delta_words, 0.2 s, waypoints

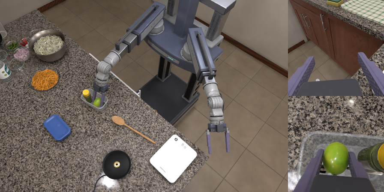R -259 1132 635, -25 87 -43, -86 0 51, 44. L 394 1046 318, 8 50 -86, -100 0 -9, 80. Camera 2081, 2 86 52, 100 -2 0

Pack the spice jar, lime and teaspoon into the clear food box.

R down 3 tipaway 0 close 10 L down 2 tipaway 0
